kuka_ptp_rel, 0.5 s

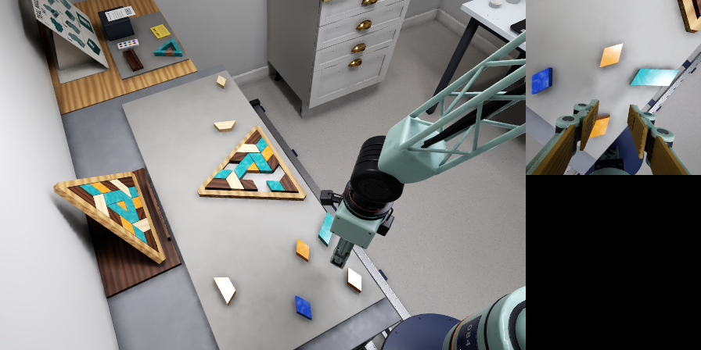R joints 6 18 137 -1 25 7, 517 -57 102, 1 -1 -100, -22 -98 1, 50. Torso joints 72. Base. Camera 582 345 926, 19 -55 -81, -95 -31 -1

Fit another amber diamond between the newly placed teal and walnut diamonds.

PTP_REL {A1 -3.26, A2 -0.31, A3 5.82, A4 -0.15, A5 -5.64, A6 10.82}
